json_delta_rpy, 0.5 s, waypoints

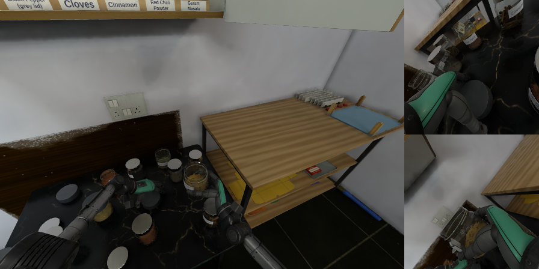R 467 20 897, 42 91 -1, 91 -42 1, 85, tips 15 -5 125, 20 95 125, 4 95 126, -13 95 122, -27 91 109. L 521 256 672, 0 -1 -100, -61 79 0, 96, tips 15 19 119, 21 -112 122, 4 -114 122, -13 -114 118, -28 -110 98. Base. Head 0 36. Camera 108 0 1404, 79 0 -62, 0 -100 0

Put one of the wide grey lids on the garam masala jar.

{"right": {"position": {"x": -0.4, "y": 0.1, "z": 0.8}, "rotation": {"roll": 0.0, "pitch": -0.1, "yaw": 0.0}, "grip": 0.73, "thumb": {"thumb_x": 1.0, "thumb_y": 48.0, "thumb_z": -2.0}, "index": {"index_x": -0.4, "index_y": -30.8, "index_z": -1.5}, "middle": {"middle_x": -0.1, "middle_y": -14.9, "middle_z": -1.1}, "ring": {"ring_x": -0.1, "ring_y": -7.0, "ring_z": 0.9}, "little": {"little_x": 1.4, "little_y": -0.9, "little_z": 0.5}}, "left": {"position": {"x": -1.2, "y": -0.1, "z": -4.1}, "rotation": {"roll": 0.2, "pitch": -0.1, "yaw": 0.0}, "thumb": {"thumb_x": 0.0, "thumb_y": -7.0, "thumb_z": 4.0}, "index": {"index_x": 0.0, "index_y": 13.9, "index_z": 4.0}, "middle": {"middle_x": 0.0, "middle_y": 10.0, "middle_z": 4.0}, "ring": {"ring_x": 0.0, "ring_y": 8.0, "ring_z": 4.0}, "little": {"little_x": 0.0, "little_y": 11.0, "little_z": 7.0}}, "base": {"forward": 0.0, "left": -0.1, "turn_left": 0.0}}
